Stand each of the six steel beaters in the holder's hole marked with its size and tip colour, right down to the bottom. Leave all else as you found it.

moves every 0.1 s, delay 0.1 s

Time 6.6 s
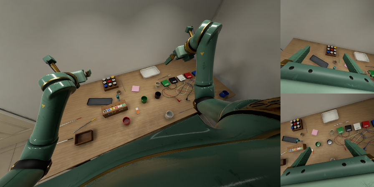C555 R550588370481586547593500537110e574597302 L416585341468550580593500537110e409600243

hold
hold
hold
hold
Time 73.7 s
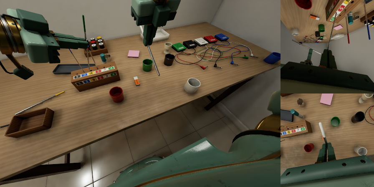C555 R505544334490597524591500541006e583500315 L459536324558544569436472572003e386493229

L514497523500486487500e553465520
L510499528500485486500e538485525
L505502531500486486500e522500527
L496504535500487487500e505514528
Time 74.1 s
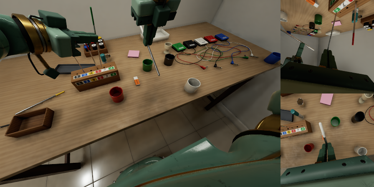C555 R505544334490597524591500541006e583500314 L464535333552534579420486558003e406477237

L490508535500490489500e493524527
L490515526501494493500e488527523
L494520515e487526518
L498517506e490519511
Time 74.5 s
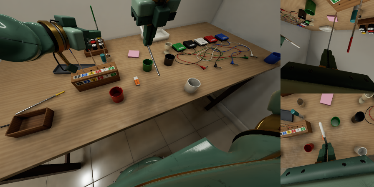C555 R505544334490597524591500541006e583500314 L461539346544527586411499546003e405485247

L500511501e493512506
L501505499
L501502499
hold
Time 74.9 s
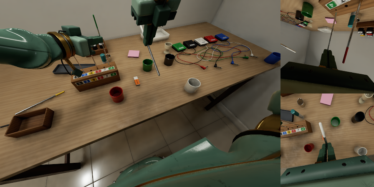C555 R505544334490597524591500541006e583500315 L460544348544526586411500546003e402490251

hold
hold
L502499499501500500500
L504499500502500500500e498504502
L504500500e496506502
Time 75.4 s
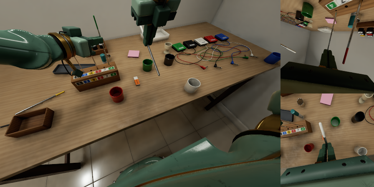C555 R505544334490597524591500541006e583500315 L460544348544526586411499546003e402490251

L502501500
L500501499
hold
L500500499
